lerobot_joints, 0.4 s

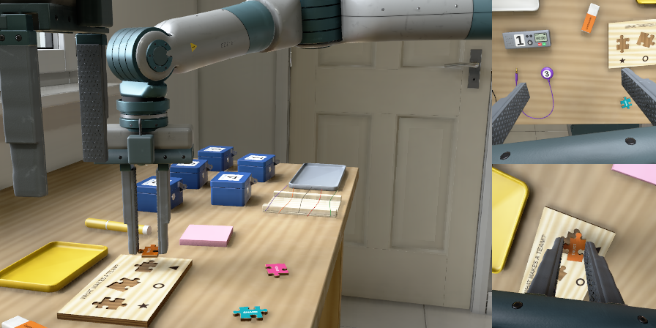R joints 90 20 -101 74 -87 79 -45, 711 -112 41, 0 0 -100, -99 -15 0, 29. L joints 96 22 -85 74 93 -98 52, 711 130 206, 0 0 -100, 0 -100 0, 128. Torso joints 637. Camera 490 615 314, 11 -97 -21, -99 -12 0
{"right_j1.pos": 90.0, "right_j2.pos": 20.5, "right_j3.pos": -101.3, "right_j4.pos": 74.3, "right_j5.pos": -87.0, "right_j6.pos": 79.0, "right_j7.pos": -45.2, "right_grip.pos": 23, "left_j1.pos": 96.1, "left_j2.pos": 22.4, "left_j3.pos": -85.3, "left_j4.pos": 74.2, "left_j5.pos": 93.3, "left_j6.pos": -98.3, "left_j7.pos": 52.3, "left_grip.pos": 100, "t1.pos": 636.6}

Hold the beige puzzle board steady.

{"right_j1.pos": 89.2, "right_j2.pos": 19.8, "right_j3.pos": -101.5, "right_j4.pos": 72.3, "right_j5.pos": -87.4, "right_j6.pos": 78.4, "right_j7.pos": -34.6, "right_grip.pos": 16, "left_j1.pos": 96.1, "left_j2.pos": 22.4, "left_j3.pos": -85.3, "left_j4.pos": 74.2, "left_j5.pos": 93.4, "left_j6.pos": -98.3, "left_j7.pos": 52.3, "left_grip.pos": 100, "t1.pos": 636.6}
